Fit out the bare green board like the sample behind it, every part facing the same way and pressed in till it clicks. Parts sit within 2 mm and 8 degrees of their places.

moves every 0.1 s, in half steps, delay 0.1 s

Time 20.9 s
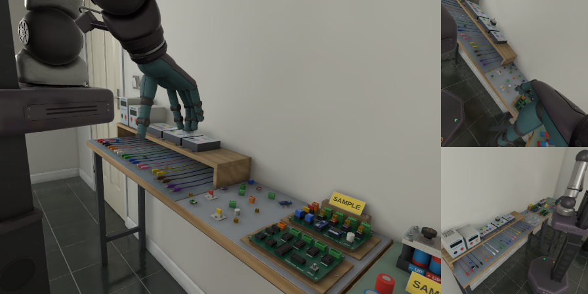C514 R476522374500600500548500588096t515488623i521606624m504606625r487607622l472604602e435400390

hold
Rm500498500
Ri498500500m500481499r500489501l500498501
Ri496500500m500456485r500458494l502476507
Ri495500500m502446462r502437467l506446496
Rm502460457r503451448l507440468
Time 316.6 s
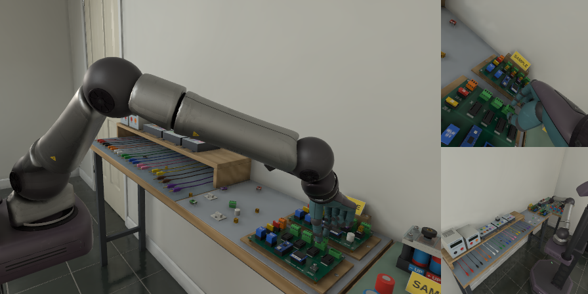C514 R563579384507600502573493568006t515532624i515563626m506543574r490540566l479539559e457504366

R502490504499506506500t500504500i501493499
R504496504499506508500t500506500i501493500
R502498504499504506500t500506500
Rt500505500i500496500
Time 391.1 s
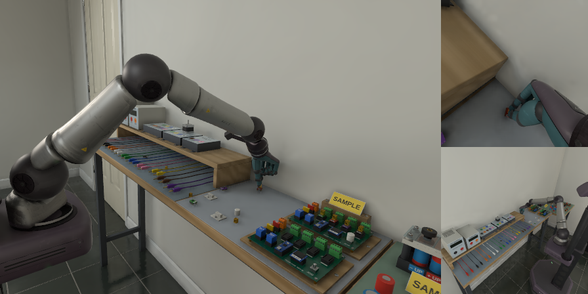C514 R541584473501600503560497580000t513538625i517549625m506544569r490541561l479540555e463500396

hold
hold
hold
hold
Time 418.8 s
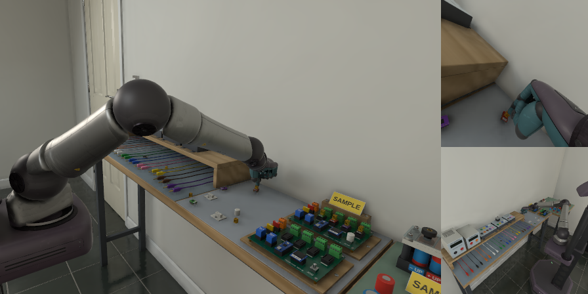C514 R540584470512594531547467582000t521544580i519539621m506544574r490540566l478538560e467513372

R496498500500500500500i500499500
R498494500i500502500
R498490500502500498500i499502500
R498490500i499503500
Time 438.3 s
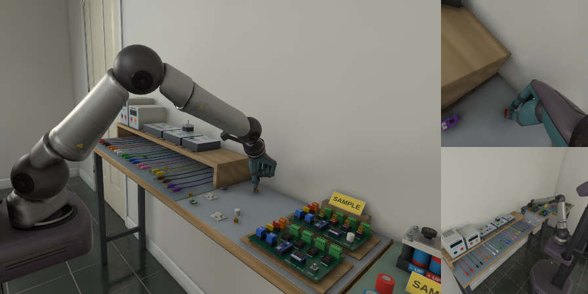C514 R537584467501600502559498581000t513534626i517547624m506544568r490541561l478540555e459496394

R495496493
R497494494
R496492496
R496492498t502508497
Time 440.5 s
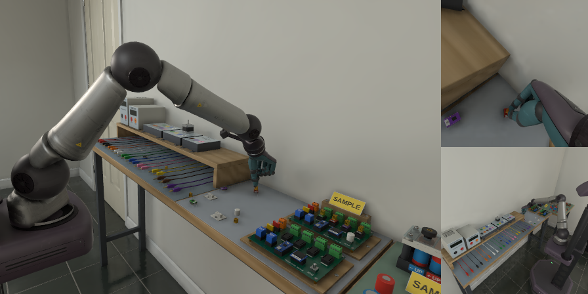C514 R537582466501600502559498581000t514537625i517549625m506544573r490540565l479539558e457495393

Ri500498499m500500499l500500499
R500498500500506498500t501503499i500501500
R500496498500514498500t501498499i499509501m500500501r500500501l500500501
R500496498500514498500t501493499i498515501m500500502r500500502
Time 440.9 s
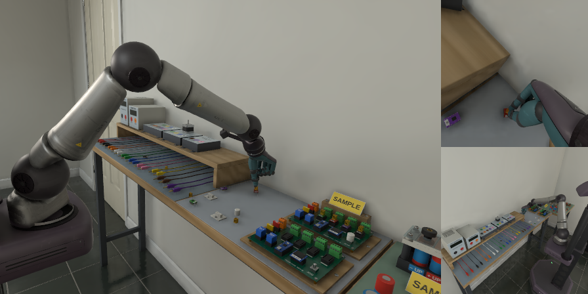C514 R537582466501600502560498580000t513537625i517548624m506544572r490540564l478539557e457495394

Rt501493500i498515501m500500502
Rl501500501
hold
Rt501504500i500496500
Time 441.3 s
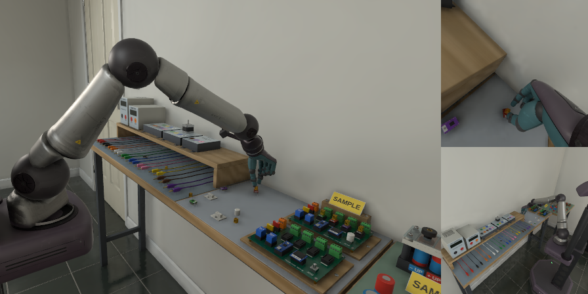C514 R537581466502600502565497576007t514531624i516562626m506544574r490540566l478539559e455493396

R498498500t500506500
Rt500505500i500495500
Rt500504500i500495500
Rt501504500i501495500
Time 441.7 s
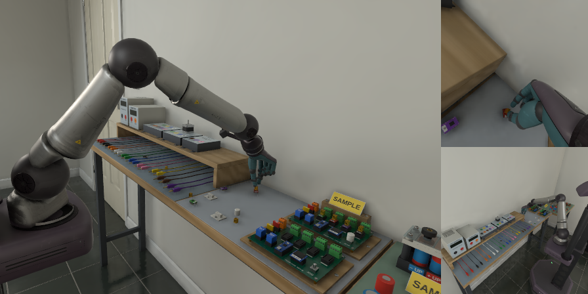C514 R537581466502600502565497576001t515535624i516558626m506544574r490540566l479539559e455493396

Rt500504500i501494500
Rt500504500
Rt500504500
Rt500504499i500496499
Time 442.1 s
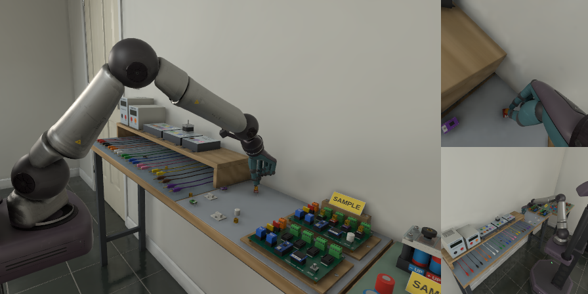C514 R537581466502600502565497576000t515539625i517553626m506544574r490540566l479539559e455493396

Rt501508497i502490497m500500498r500500498l500500498
Rt501509497i502488496m500500497r500500497l501500497
Rt501504498i501495498m500500497r500500497
R498502500t500504499m500500497r500500497l500500497
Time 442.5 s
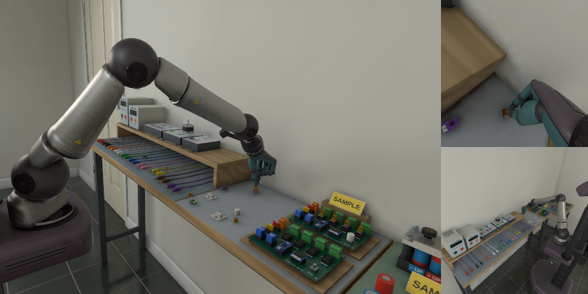C514 R537581466502600502565497576000t515540624i517550625m506544572r490540564l479539558e455493396

Rt500503499i500499500m500500497r500501498l500501499
Ri500501500m500500499r500501500l500501500
Rm500500502r500500502l500500502
Rt500505499i500499500r500500502
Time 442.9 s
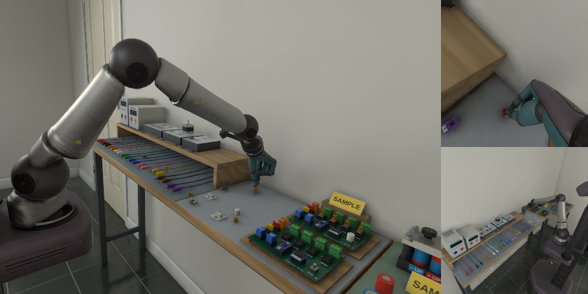C514 R537582466502600502565497576000t515539625i517550625m506544569r490541562l479540556e455493396

Rt500504499i500501500m500500502
Rt500505499i500499500r500500501l501500501
Rt501506498i501496498m500500499r500500499l501500500
Rm500500498r500501498l500500499
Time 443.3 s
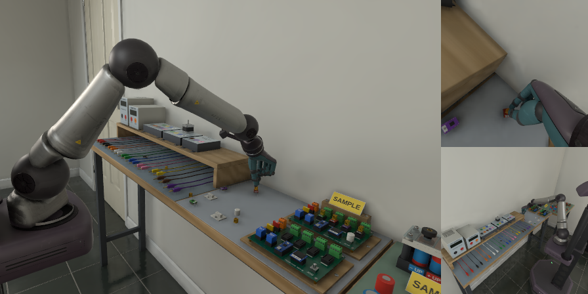C514 R537582466502600502565497576000t514540624i517552626m506544572r490540564l479539557e455493396

Rm500500498l500500498
Rm500500498r500501498l500501498
Rt500504499
Rr500500499
Rt500503499i500496499
hold
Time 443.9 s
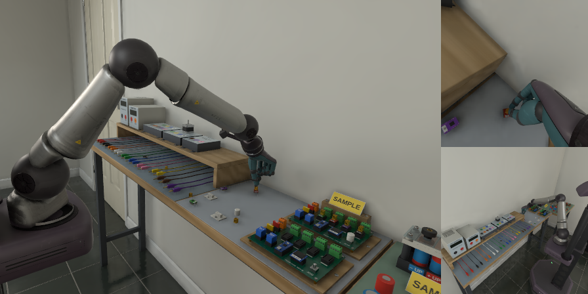C514 R537582466502600502565497576000t514541624i517553626m506544569r490541561l479540555e455493396

hold
R498502498
R496504496
R496508496500500502500
R496508496
R498508498
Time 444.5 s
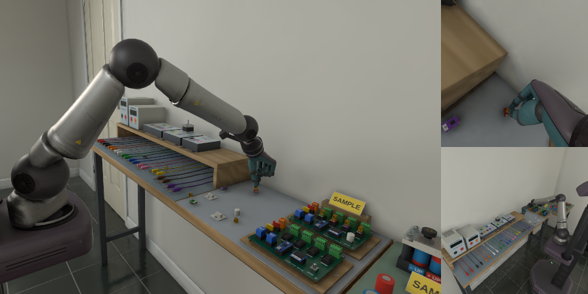C514 R537583466502600502565497576000t514541624i517552626m506544569r490541561l479540555e456493395

R498510498
R496512498t501504499i501495499
R496514498500498502500
R496514496500486502500t501505499
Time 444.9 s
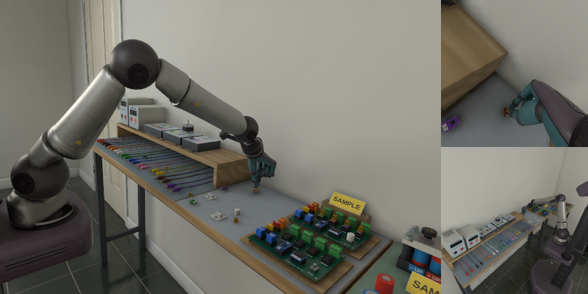C514 R537583466502600502565497576000t514541624i517552626m506544569r490541561l479540555e456494395

R496512498500474502500
R496512498500464502500i500496498e537542455
R496512498500460502500i500495498
R496512496500458502500t501506498
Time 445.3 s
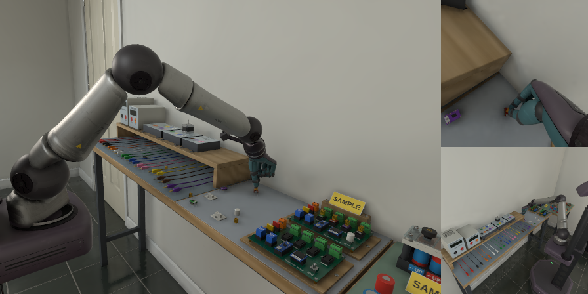C514 R537583466501600502555497584000t514541625i517551626m506544569r490541561l479540555e459497391

R496512496500458500500
R498512498500460500500
R498512498500464502500
R498512498500476502500
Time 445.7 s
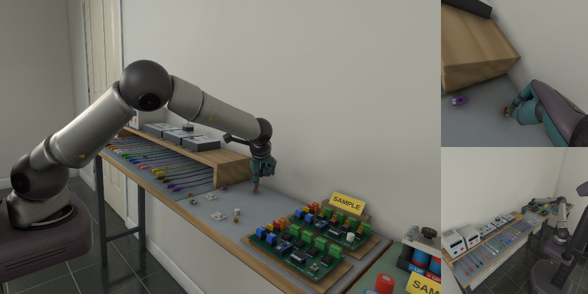C514 R537583466501600503533497594000t514541624i517552626m506544569r490541561l479540555e465505385

hold
hold
hold
hold
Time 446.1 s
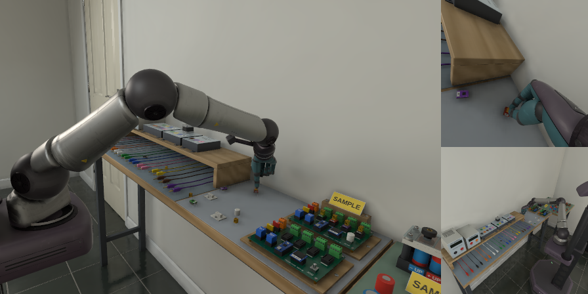C514 R537583466500600503523497597000t514541624i517552625m506544569r490541561l479540555e467508385

hold
hold
R496516496
R496518496
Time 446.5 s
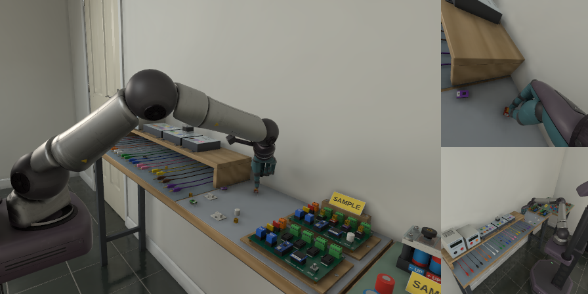C514 R537583466500600503523497597000t514541624i517552625m506544569r490541561l479540555e467508385

R496524496498500502500
R496526496
R496528496
hold
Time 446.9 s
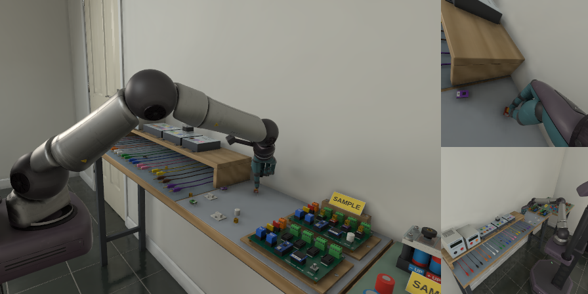C514 R537583466500600503523497597000t514541624i517552625m506544569r490541561l479540555e467508385

hold
hold
hold
hold
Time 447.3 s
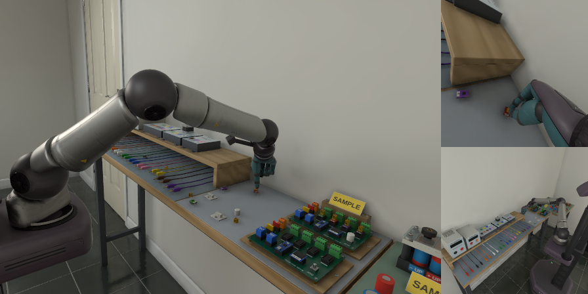C514 R537583466500600503523497597000t514541624i517552626m506544569r490541561l479540555e467508385

R494536495496502502500
R493546493496506504500
R493554493496510504500i501492498
R493562491495510506500
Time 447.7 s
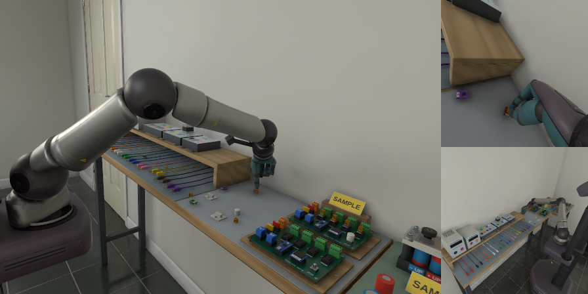C514 R537584466501600503526497597000t513541624i517551625m506544569r490541561l479540555e467508385

hold
hold
R495550493496500504500
R497536494
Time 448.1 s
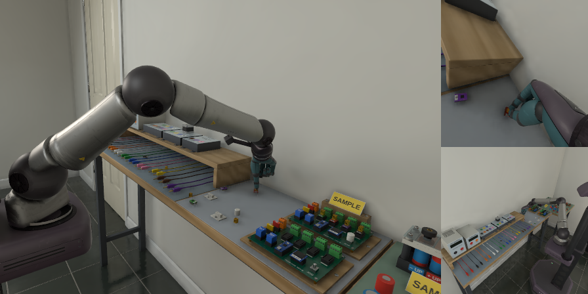C514 R537584466501600503530497595000t513539624i517549625m506544569r490541561l479540555e467507385

R496524496498500502500
R498514496
R498512496
hold
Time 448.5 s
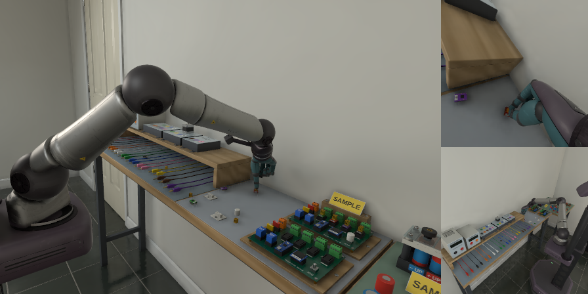C514 R537584466501600503530497595000t513540624i517550625m506544569r490541561l479540555e466506385

hold
Ri501496499
hold
hold
Ri501494498
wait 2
R498506498
